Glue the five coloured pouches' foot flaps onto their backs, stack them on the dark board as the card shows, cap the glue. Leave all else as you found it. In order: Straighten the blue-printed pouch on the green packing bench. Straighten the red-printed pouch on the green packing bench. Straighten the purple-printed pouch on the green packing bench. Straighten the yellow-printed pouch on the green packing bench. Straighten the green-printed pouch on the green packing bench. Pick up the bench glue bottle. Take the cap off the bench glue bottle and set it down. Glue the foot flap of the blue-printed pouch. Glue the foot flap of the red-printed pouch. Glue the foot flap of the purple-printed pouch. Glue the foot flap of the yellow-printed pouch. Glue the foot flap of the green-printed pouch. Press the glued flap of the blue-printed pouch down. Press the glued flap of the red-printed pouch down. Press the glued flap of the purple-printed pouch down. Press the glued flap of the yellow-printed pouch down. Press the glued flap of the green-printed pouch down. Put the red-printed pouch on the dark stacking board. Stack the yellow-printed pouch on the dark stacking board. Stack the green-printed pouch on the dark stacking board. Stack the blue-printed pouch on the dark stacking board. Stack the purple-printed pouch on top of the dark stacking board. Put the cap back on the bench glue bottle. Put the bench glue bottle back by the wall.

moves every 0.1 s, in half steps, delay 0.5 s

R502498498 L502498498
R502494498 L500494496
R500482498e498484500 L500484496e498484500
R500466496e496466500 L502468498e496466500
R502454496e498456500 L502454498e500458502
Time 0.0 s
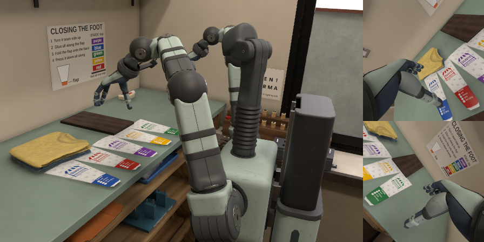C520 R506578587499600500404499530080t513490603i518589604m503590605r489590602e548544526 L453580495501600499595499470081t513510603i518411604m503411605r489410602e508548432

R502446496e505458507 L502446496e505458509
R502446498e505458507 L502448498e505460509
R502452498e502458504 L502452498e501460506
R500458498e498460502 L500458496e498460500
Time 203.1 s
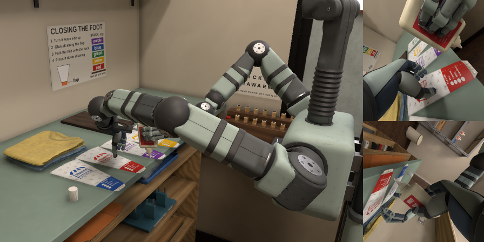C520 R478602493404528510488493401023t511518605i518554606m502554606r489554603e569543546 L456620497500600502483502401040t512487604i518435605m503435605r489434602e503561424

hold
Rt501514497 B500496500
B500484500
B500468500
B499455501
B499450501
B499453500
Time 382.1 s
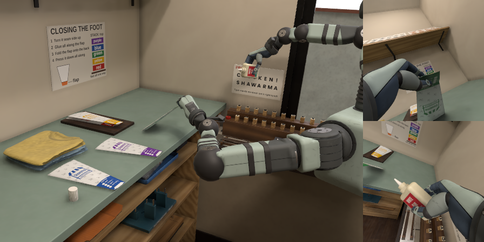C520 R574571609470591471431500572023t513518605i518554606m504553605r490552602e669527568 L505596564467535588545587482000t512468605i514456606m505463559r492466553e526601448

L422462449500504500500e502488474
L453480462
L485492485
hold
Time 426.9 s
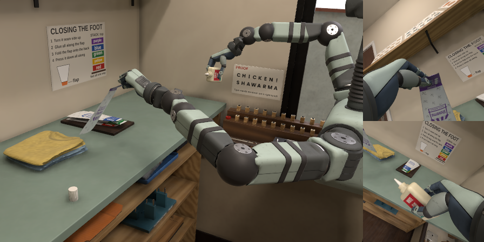C520 R534571582480591464412500548023t513518605i518554606m503553606r489553603e638526572 L460566506434542562550587494000t512466606i514454606m505463559r492466553e538583413

L504496500 B550508458
L506494499500500502500 B551508457
B548508459
B544508463
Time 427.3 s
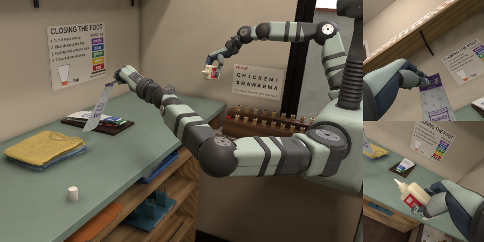C520 R531571592478591465415500553023t513518605i518554606m503553606r489553603e634526575 L452566520437542565549587491000t512466606i514454606m505463559r492466553e527583421

B536507469
B527505477
B517503485
hold
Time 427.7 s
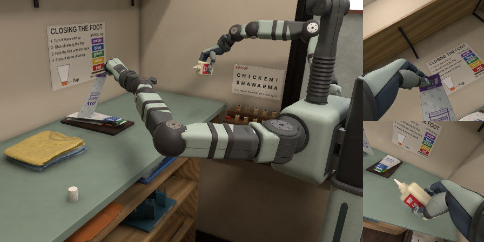C520 R525571613474591468423500563023t512518605i518554606m503553606r489553603e626526583 L438567553446542573547587485000t512466606i514454606m505463559r492466553e500583443

hold
hold
hold
hold
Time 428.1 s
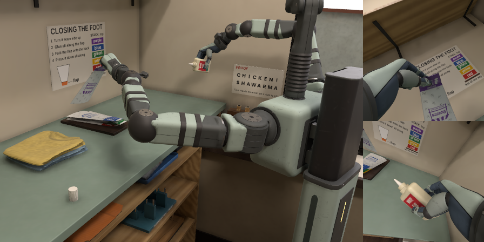C520 R522571628471591470428500570023t512518605i518554606m503553606r489553603e620526590 L430567575452542577546587481000t512466606i514454606m505463559r492466553e482583462

hold
hold
hold
R504498498
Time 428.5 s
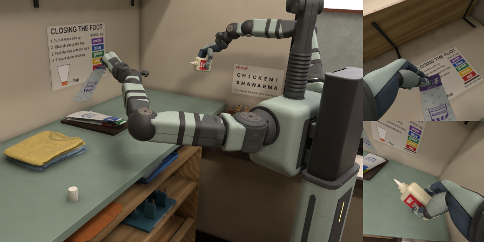C520 R524571628471591471429500570023t512518605i518554606m503553606r489553603e620526590 L431566575453542577546587481000t512466606i514454606m505463559r492466553e480582464

hold
hold
hold
hold
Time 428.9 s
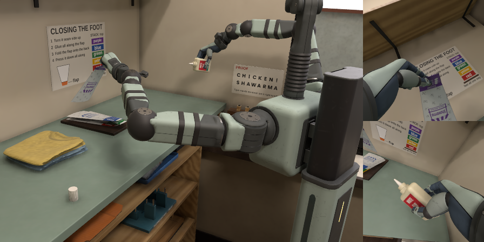C520 R523571629471591470429500570023t512518605i518554606m503553606r489553603e619526591 L430566576453542577546587481000t512466606i514454606m505463559r492466553e480583465

L484520501504502498500
L466544503506504497500
L460558502506504499500
L470558501506502499500
L496556498504502498500
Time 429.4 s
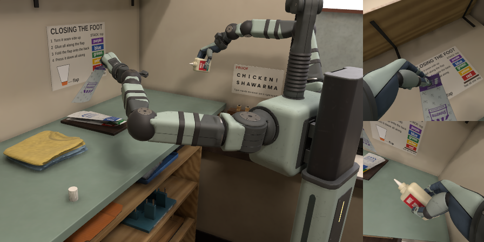C520 R523572629471591470429500570023t512518605i518554606m503553606r489553603e619526591 L430566576453542577546587481000t512466606i514454606m505463559r492466553e480583465

L519554494500502498500
L533552487498500496500
L541550486499500494500
Rt502515497r501498500 L543554486497500492500e504522480
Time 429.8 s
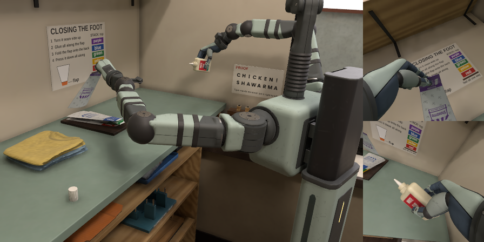C520 R523571629471591470429500570023t512518605i518554606m503553606r489553603e619526591 L424574577455540580547587483000t512466606i514454606m505463559r492466553e479586466

R502498500 L541554488497500490500e503522484
L533556489495500487500e501516490
L529556491495500486500e503512490
L525556492496500484500e503514494
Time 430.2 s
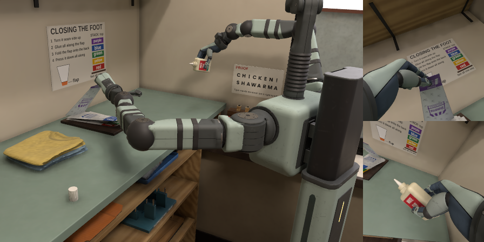C520 R523571629471591471429500570023t512518605i518554606m503553606r489553603e620526591 L426587575457540581549586483000t512466606i514454606m505463559r492466553e480590464

L521550494495500486500
L519546494495500486500
L514538495495500487500
L508520499497500492500t500494498i500505498
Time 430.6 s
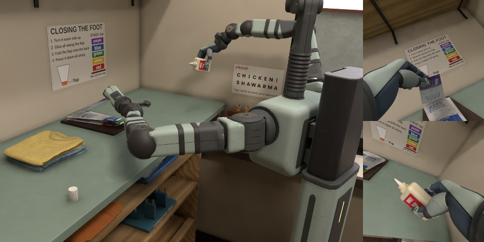C520 R523571629471591470429500570023t513518605i518554606m503553605r489552603e619526591 L434599573460546580555581481000t512466606i514454606m505463559r492466553e481594460

L504506498t501500499i500500499m500500502r500500502
Lt501504499i499495500m500500503r500500503
Lt501504498i499492500
Li499491500
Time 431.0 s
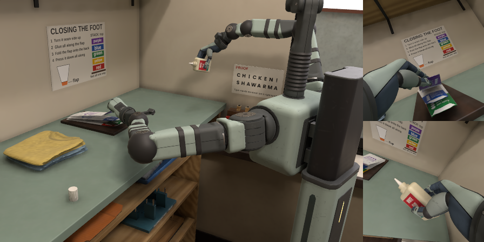C520 R523571629471591471429500570023t513518605i518554606m503553605r489552603e619526591 L439611571466553578564573479000t512466606i514454606m505463559r492466553e481596458

Li499495498
Li500499499
Li500501500
Lt500497500i500502500r500500499
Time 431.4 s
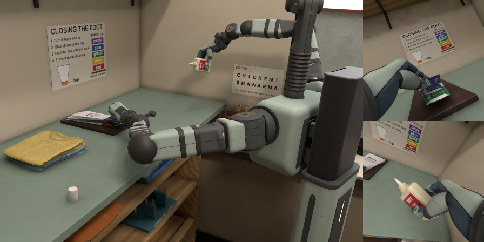C520 R523571629471591470429500570023t513518605i518554606m503553605r489552603e619526591 L440614571468555577567571477000t512469606i514456606m505463561r492466554e482597458

Lm500500498r500500498
Li500502499
Lm500500498r500500498
Lm500500498
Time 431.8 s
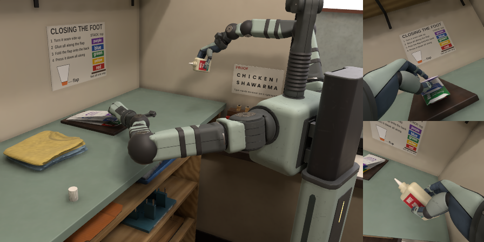C520 R523571629471591470429500570023t513518605i518554606m503553605r489552603e619526591 L440614571468555577567571477003t513472604i513449605m505463562r492466556e481597458

L502498500498502496500i500501500
L500500502494504481500t500501500i500499501m500501500r500500501
L498500500489506469500t500504500i500497501m500500502r500500502
L498500498485508464500t500506500i499495500r500500503
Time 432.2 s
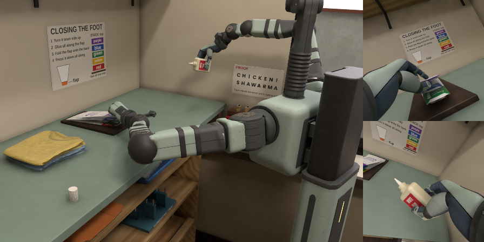C520 R523571629471591470429500570023t513518605i518554606m503553605r489552603e619526591 L440614571468555577567571477000t513469604i513451605m505463561r492466554e481597458

L498500498485508464500t500503500i499497500m500500502r500500502
L500502500485506464500t500505500i499495500
L500504500485504462500t500502500i500498500
L500504500485502462500t500505500i500495500
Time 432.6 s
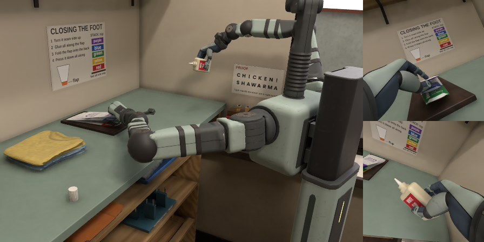C520 R523571629471591470429500570023t513518605i518554606m503553605r489552603e619526591 L440614571475560576573564474000t513470604i513451605m505463560r492466553e481595458

L502504498483502464500t500502500i500498500
L502504498483502464500t500505500i500495500
Rt500515497r500497499 L502504500485500464500t500502500i500498500
L502506500485500466500t500505500i500495500
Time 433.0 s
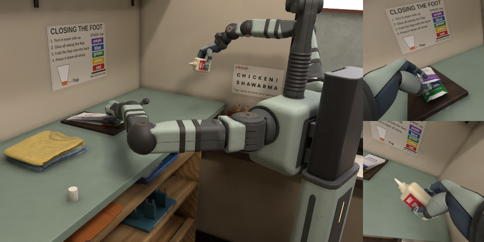C520 R523571629471591471429500570023t513518605i518554606m503553605r489552603e619526591 L440616571496572569585539464008t513475604i513446605m505463562r492466556e481590459

L504506498487500471500t501502500i500498500e498488542
L506502499t501505500i500495500
L508498497t500502500i500498500
L508496497t500505500i500495500
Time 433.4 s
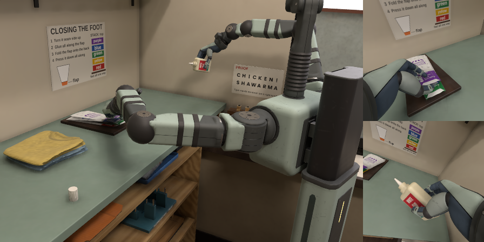C520 R523571629471591471429500570023t513518605i518554606m503553605r489552603e619526591 L440617571518577561591510460015t512480604i513442605m505463562r492466556e480585465

L508498497500500504500t500502500i500498500
L508498497t500505500i500496500
L506498497t500506500i500495500
hold
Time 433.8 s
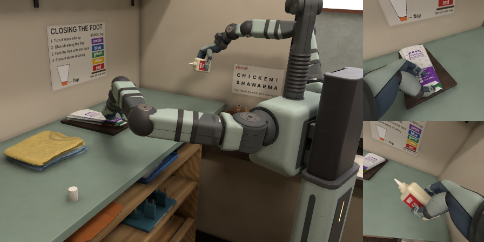C520 R523572629471591470429500570023t513517605i518554606m503553605r489552603e619526590 L441618570531578555592492461021t513483604i513437605m505463562r492466556e479582472

hold
hold
L504494498502500502500t500502500i500498500
L506480499505500509500t500503500i500497500
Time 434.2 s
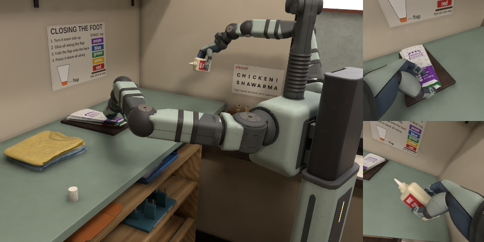C520 R523571629471591470429500570023t513517605i518554606m503553605r489552603e619526590 L442618570529578555592493461027t513488604i513433605m505463562r492466556e479582471

L504460498505500511500t500502500i500498500
L500430500503500508500t500504500i500496500
L498422502t500506500i500494500
L502454500
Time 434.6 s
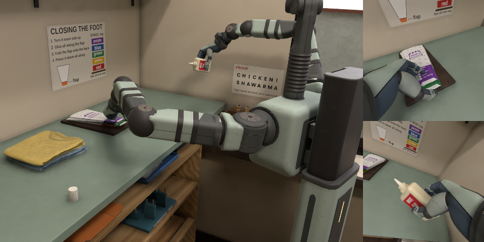C520 R523571629471591470429500570023t513517605i518554606m503553605r489552603e619526590 L442618570529578555592494461032t513492604i513430605m505463562r492466556e479582471

L504486500
hold
hold
L502498498
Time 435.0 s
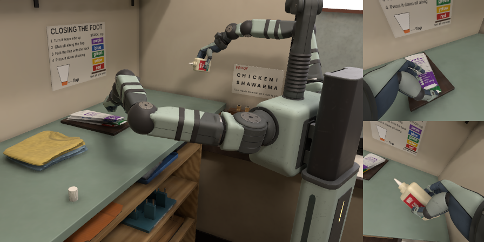C520 R523571629471591471429500570023t513517605i518554606m503553605r489552603e619526590 L442607570524578558592501461038t512495604i513426605m505463562r492466556e480579469

Lt500502500i501497500m499500507r500501502
Lt500506500i503493500m499493524r500502516
Lt500509499i504491499m498471539r498484539
Lt500508499i504493499m499450534r498456543
Lt500505499i502496499m499454518r498444528
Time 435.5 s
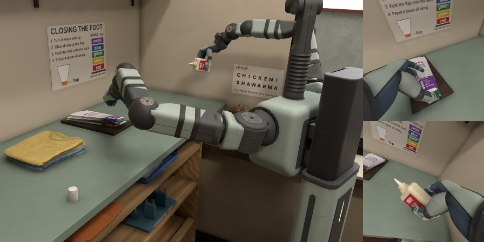C520 R523571629471591470429500570023t513517605i518554606m503553605r489552603e619526590 L442604570524578557592500460045t513500604i513422605m505463562r492466556e480577470

Lm500477503
Lm500490499r500483499
Lr500493498
Lt500497501i500501501m499500500r500498499
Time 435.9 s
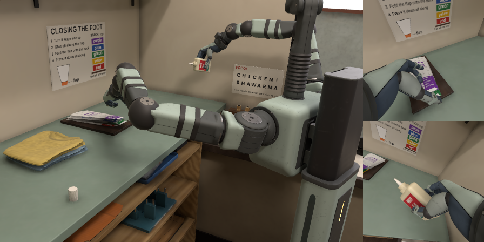C520 R523571629471591470429500570023t513517605i518554606m503553605r489552603e619526590 L442604570524578557592500460063t513507604i516414605m504448596r491462585e480577470

L506500497495508506500t500493501i500508501m500506500r500502500
L513504493487518513500t500489501i500511501m500510500r500507500
L515504489482524516500t500489500i500512500m500511500r500510500e499498512
L517504490482526516500t500489500i500510500m500511500r500511500e499496512
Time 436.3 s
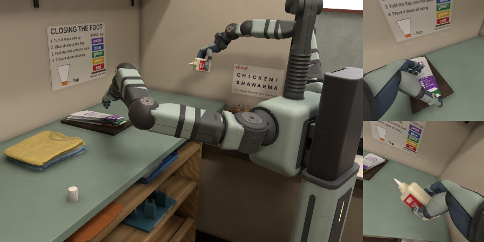C520 R523571629471591470429500570023t513517605i518554606m503553605r489552603e619526590 L442604570524578557592500460081t512510603i517411604m504412605r489413603e480577470

L517506490480526516500t500496500i500505500m500505500r500511500
L517504490480526518500t500495500i500505500m500505500r500505500
L519506490480526518500t500496500i500501500m500501500r500505500
L519506490482526518500t500496500
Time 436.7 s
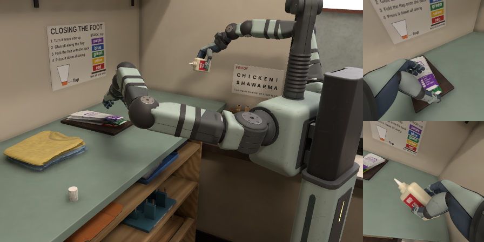C520 R523571629471591471429500570023t513517605i518554606m503553605r489552603e619526590 L443605569524583550588503453069t513501605i517421605m503419605r489416602e480576470

L519506488482526518500t500498500i500501500m500503500
L519506488480526518500t500498500i500502500m500501500
L519506490480526518500i500503500m500501500
L519506490482526518500t500499500i500501500
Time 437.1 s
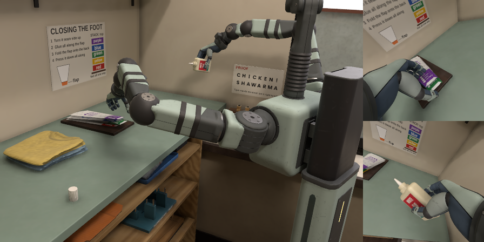C520 R523571629471591470429500570023t513517605i518554606m503553605r489552603e619526591 L446607566521592533576506436053t513494605i517429605m503427605r489427602e480574472

L519508490482526518500t500501500m500501500
L519506488480526518500
L515504491485518513500
L508500497493508505500
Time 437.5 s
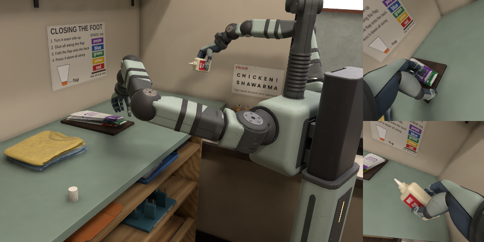C520 R523571629471591470429500570023t513517605i518554606m503553605r489552603e619526591 L450609563513598516561505421048t513490605i517430605m503429605r489430602e481571473

hold
hold
B499501501
B496507506
